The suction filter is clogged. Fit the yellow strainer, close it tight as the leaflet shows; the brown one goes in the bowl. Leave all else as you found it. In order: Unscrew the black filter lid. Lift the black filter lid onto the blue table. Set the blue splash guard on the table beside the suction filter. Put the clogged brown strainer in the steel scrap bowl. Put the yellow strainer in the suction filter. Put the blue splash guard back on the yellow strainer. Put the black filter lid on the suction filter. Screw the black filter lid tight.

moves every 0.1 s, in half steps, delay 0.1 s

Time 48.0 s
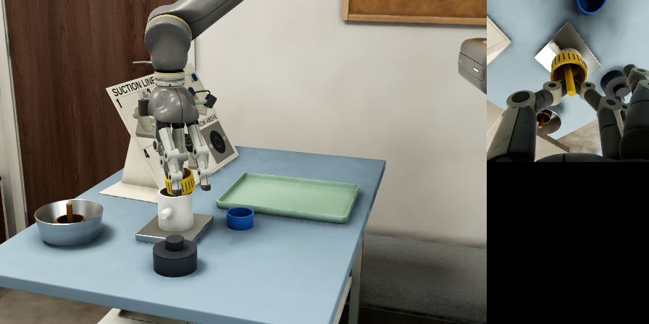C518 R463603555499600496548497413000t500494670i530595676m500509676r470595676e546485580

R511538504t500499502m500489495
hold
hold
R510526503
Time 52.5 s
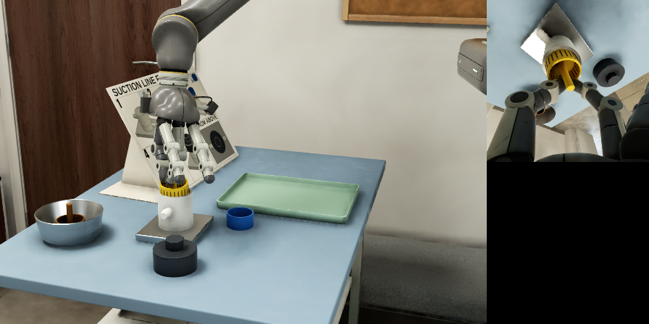C518 R462603551493598480549486414003t500486675i530625657m500513678r470625657e548484589

R503510505492500504500
R503512503494500505500
R501512503494500505500
R501510503495500503500
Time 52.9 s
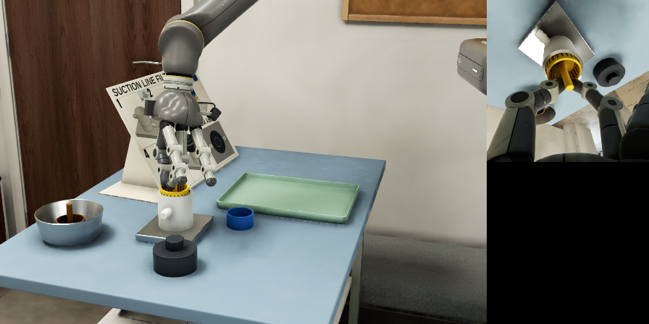C518 R462605552490596476549484414004t500485676i530625657m500513678r470625657e549485594

R501510503495500503500
R501512503495500503500
R501510503
hold
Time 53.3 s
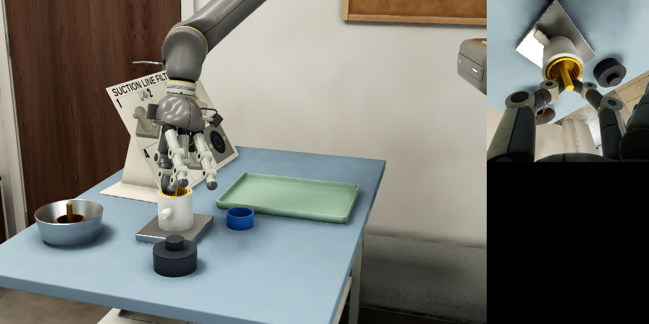C518 R463608552488595472549481415004t500485676i530625657m500513678r470625657e550487597

hold
hold
hold
R498500499504498495500
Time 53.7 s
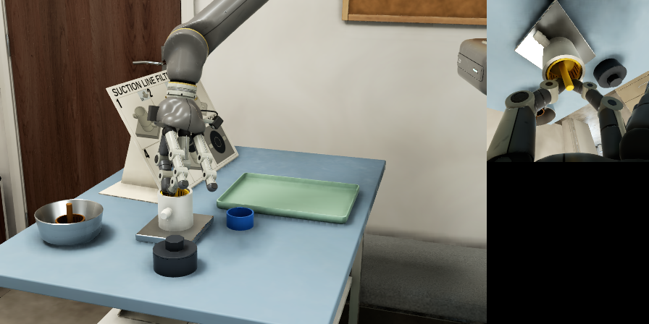C518 R463608552488595472549481415004t500485676i530625657m500513678r470625657e550488597

R496498499505498489500
R495498496510496480500
R494498498514494475500
R491498495516494474500
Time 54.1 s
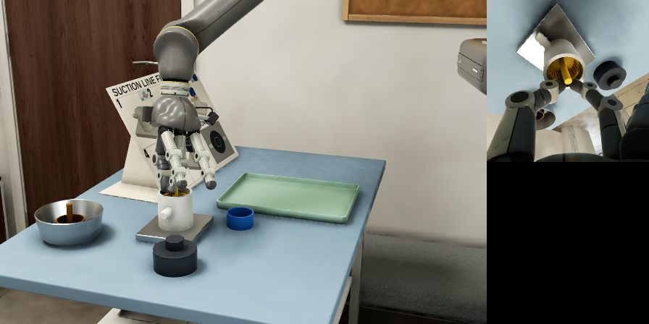C518 R462608553496597476550481415004t500485676i530625657m500513678r470625657e547491591

R493500496516494474500
R495500496513496479500
R497500495509498484500
hold
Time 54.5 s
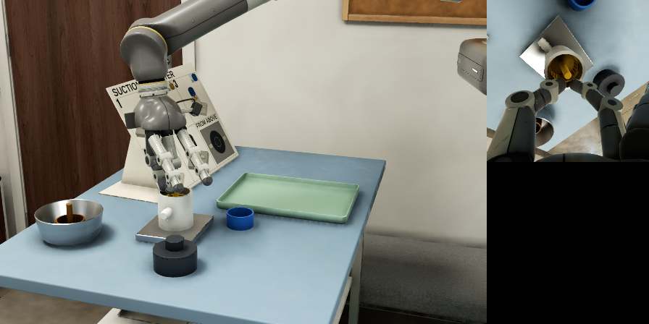C518 R461608552515598486550481415004t500485676i530625657m500513678r470625657e542504576

R501500498503498497500
hold
hold
R499482502t500496500m500504500
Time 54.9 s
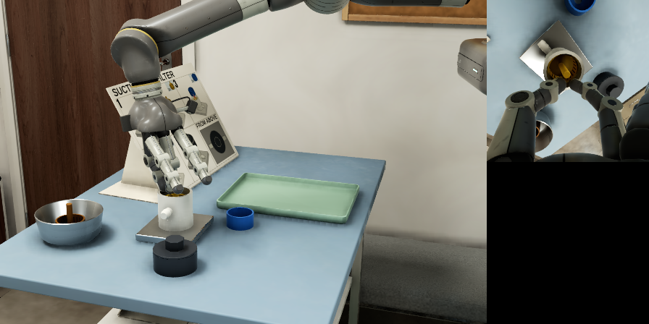C518 R461607551519598489550481415004t500485676i530625657m500513678r470625657e541510571

R502466501t500488500m500512500
R506460502t500480500m500520500
R513466504t500475500m500525500
R529472509501502503500t500474500m500526500
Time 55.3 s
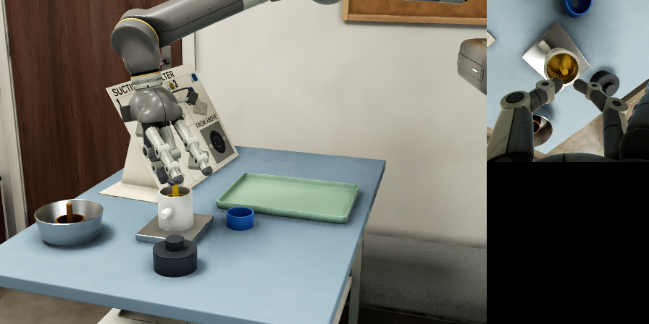C518 R461602552518598489550481415024t500476676i530625657m500523678r470625657e542504572

R544480514
R555492517503502505500
R562512517504502508500
R568524517506502508500m500501500
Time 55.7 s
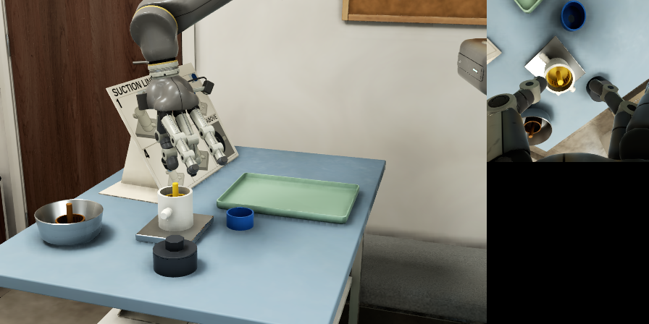C518 R470598555515598490549484414072t500452676i530625657m500547678r470625657e546486581

R574538519507502511500
R581558521508502515500
R580566520507502513500
R566562516504502508500
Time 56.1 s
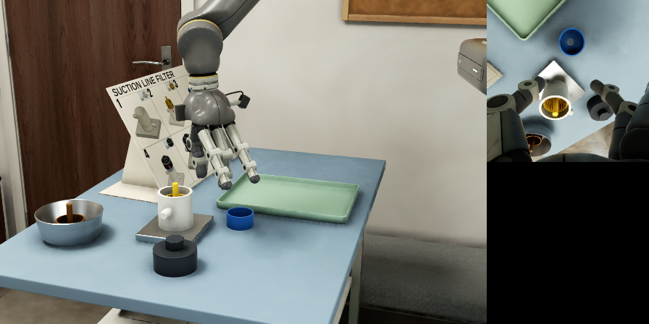C518 R486607559506600496549493413075t500450676i530625657m500548678r470625657e552473587

R548550513503502505500
R534536511
R521520506
hold
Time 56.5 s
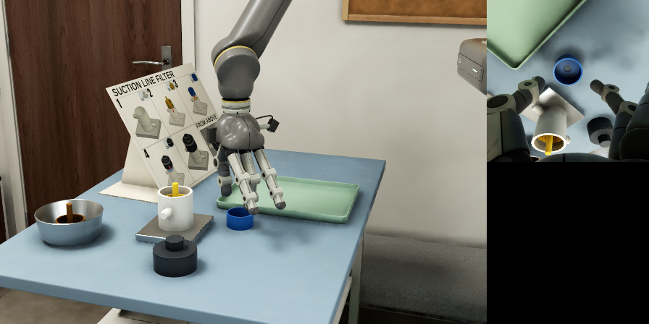C518 R497618562501600498547498412075t500450676i530625657m500548678r470625657e553471587

hold
hold
hold
R501516498t500508500m500492500
R501532498t500501500m500498500
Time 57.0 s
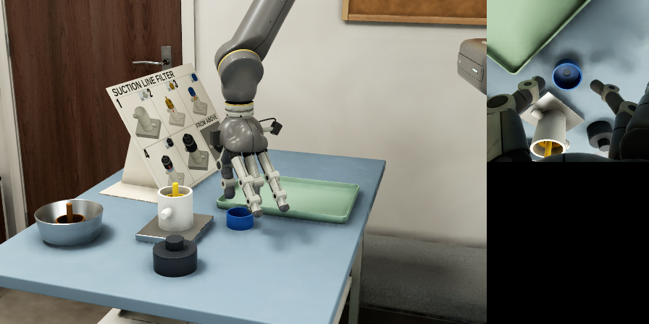C518 R498619563502600498548497412075t500450676i530625657m500548678r470625657e553472588

R500534500t500505499i500497502m500493499r500497502
R500526500t500505500i500500499m500495500r500500499
R502514501t500505500i500501499r500501499
Rt500505500m500495500
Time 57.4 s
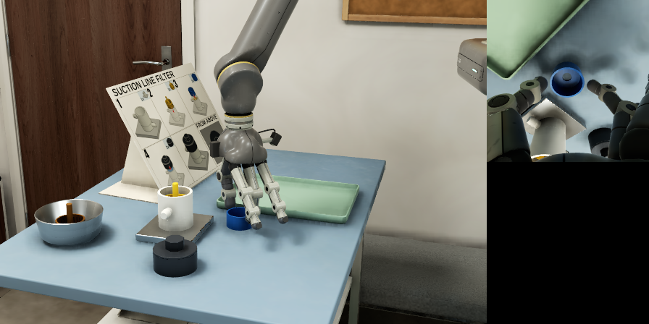C518 R498626563502600498548497412063t500455676i530622659m500542678r470622659e550477587

Rt500501500m500499500
Rt500504499i500498502m500494499r500498502
Rt500508499i500493506m500488498r500493506
Rt500511498i500493506m500484497r500493506
